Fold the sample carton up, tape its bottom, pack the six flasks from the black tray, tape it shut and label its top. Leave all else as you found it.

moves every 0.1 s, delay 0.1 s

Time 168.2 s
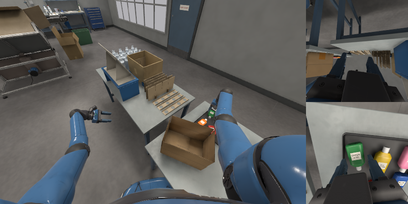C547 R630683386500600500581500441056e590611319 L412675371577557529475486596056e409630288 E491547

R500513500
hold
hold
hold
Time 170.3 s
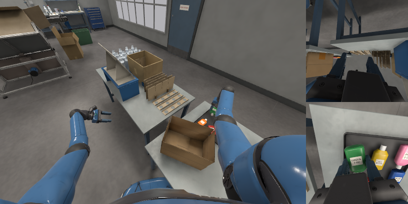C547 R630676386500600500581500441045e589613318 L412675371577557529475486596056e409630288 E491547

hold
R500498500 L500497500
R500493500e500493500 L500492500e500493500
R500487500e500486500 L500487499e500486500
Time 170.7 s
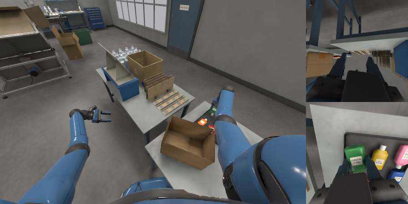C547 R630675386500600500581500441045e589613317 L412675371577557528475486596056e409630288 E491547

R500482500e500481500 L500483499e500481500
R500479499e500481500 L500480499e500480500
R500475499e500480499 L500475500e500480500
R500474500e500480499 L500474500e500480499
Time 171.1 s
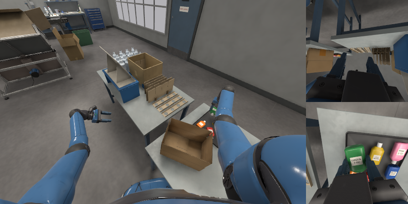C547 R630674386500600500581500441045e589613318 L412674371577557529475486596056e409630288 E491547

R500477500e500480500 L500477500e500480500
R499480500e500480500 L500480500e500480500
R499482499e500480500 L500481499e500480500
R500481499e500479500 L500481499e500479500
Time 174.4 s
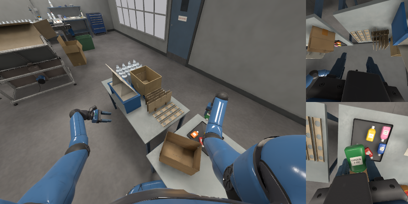C547 R611679372503600507584501446045e572641296 L412675371577557529475486596056e409630288 E491547

R452508463504496498500
R451508462503496498500
R451508463503496498500
R451508463504496498500
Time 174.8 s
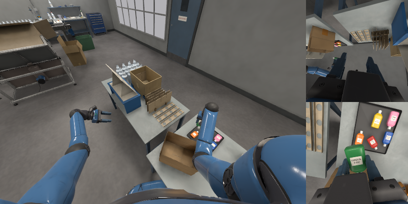C547 R589682356507599513587501451045e558652275 L412675371577557528475486596056e409630288 E491547

R451508463504496498500
R451508463504497498500
R452508463504497499500
R452508463504496499500
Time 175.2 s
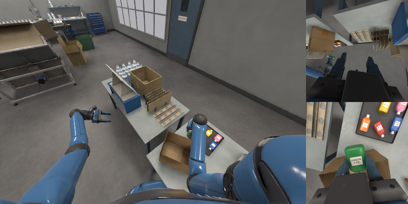C547 R568686340510598519589500455045e550656251 L412675371577557529475486596056e409630288 E491547

R452508463504496498500
R460507469504497498500
R479503484502498500500
R494501496
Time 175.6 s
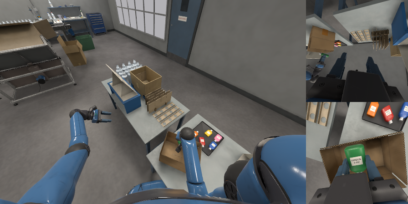C547 R549689326512596526592500460045e552654234 L412675371577557529475486596056e409630288 E491547

hold
hold
hold
hold
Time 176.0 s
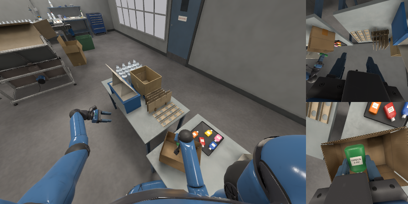C547 R549689325510596525592500460045e552654234 L412675371577557529475486596056e409630287 E491547

hold
R500499499
hold
hold
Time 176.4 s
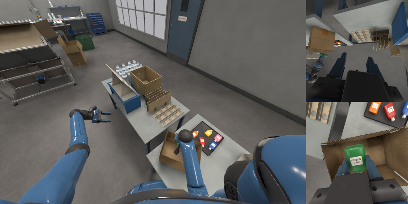C547 R549689325511596525592500460045e552654234 L412675371577557529475486596056e409630288 E491547

hold
E486509
E461528
E435546
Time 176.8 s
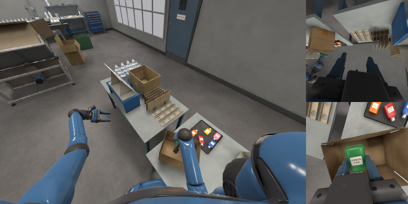C549 R543688329509596526594500466045e551653238 L404675367575557533470486594056e406629283 E488549

E423555
E433547
hold
hold
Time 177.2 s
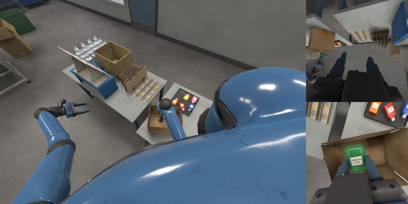C561 R514684341501596527600500494045e547650256 L369671337563557553444486582056e395625258 E471561

hold
hold
hold
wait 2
R496522498493499500500
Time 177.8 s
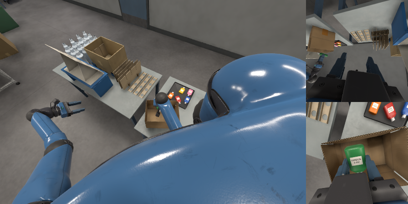C562 R512684341501596527600500496045e547649257 L367671335562557554442486581056e394625256 E470562

R493545497486499500500
R493552497485500500500
R494550497486500501500
R492549497490500501500
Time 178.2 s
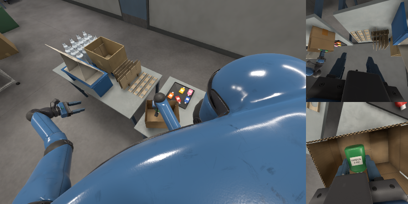C562 R509703340501600509600500496045e543651264 L367671335562557554442486581056e394625256 E470562

R489548498493500501500
R485547499
R483544500
R489534500
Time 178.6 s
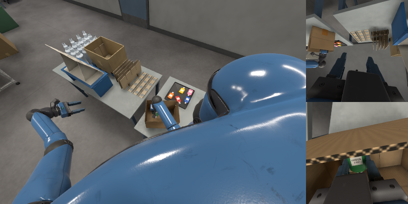C562 R503724339500600499600500496045e539651271 L367671335562557554442486581056e394625256 E470562

R496523499
R500517500
R501515500
R501509500
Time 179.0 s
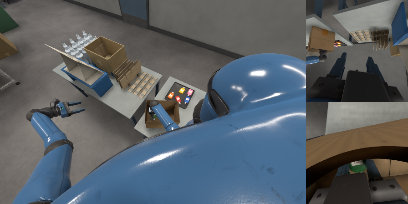C562 R502735339500600500600500496045e538651273 L367671335562557554442486581056e395625256 E470562

hold
hold
R500499499500500500514
R500500499500500500511
R500500500
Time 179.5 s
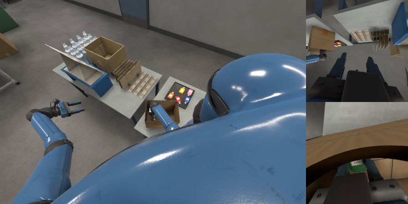C562 R502737339500600500600500496045e538651273 L367671335562557554442486581056e394625256 E470562

hold
R501495500
R503474500
R507452500
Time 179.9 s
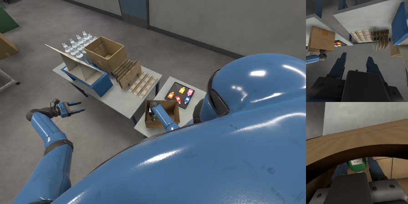C562 R502734339500600500600500496056e539651272 L367671335562557554442486581056e394625256 E470562

R513443499501500500500
R517443499502500499500
R515442501507500499500
R510441503512500499500
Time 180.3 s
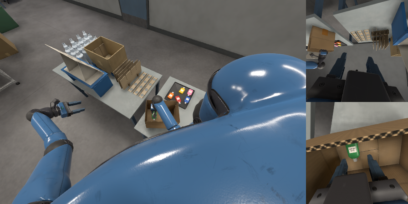C562 R508710340500600504600500496056e543651264 L367671335562557554442486581056e394625256 E470562

R506440504516500499500
R506443508517500499500
R520464522509504500500
R535488536500508501500
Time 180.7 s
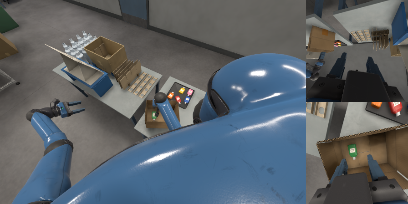C562 R511685343501597526600500496056e545650260 L367671335562557554442486581056e394625256 E470562

R541498544496510501500
R542500546496510501500
R543500546496510501500
R543499544496510501500
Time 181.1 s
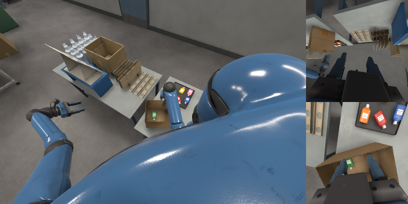C562 R529684361501598520598503481056e539651276 L367671335562557554442486581056e395625256 E470562

R542498543496510501500
R542498543496510500500
R543498544496510500500
R543498545495510501500
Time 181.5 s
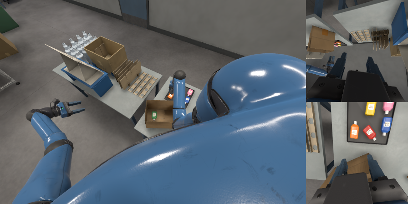C562 R548684380502599513594502467056e541647299 L367671335562557554442486581056e394625256 E470562

R542498545495510501500
R542498544496510501500
R542498544497510501500
R541498542496510501500
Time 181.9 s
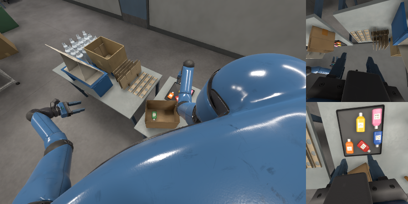C562 R566684399501600505588502453056e550636322 L367671335562557554442486581056e394625256 E470562

R536498538497509501500
R531498533498507501500
R519498521499504500500
R507498508
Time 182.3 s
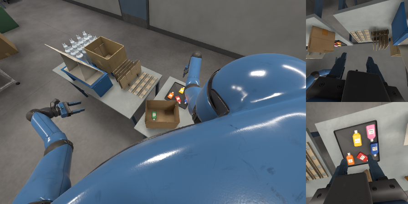C562 R581683415499600500582501443056e559619339 L367671335562557554442486581056e394625256 E470562

hold
hold
R500499500500500500500
hold
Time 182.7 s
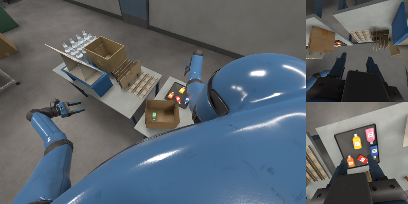C562 R582683416500600500582500442056e559619339 L367671335562557554442486581056e395625256 E470562

R501502500 L501502501
R500508500e500508500 L501507500e500507500
R500513500e500515500 L500513500e500515500
R500518500e500520500 L499518499e500520500
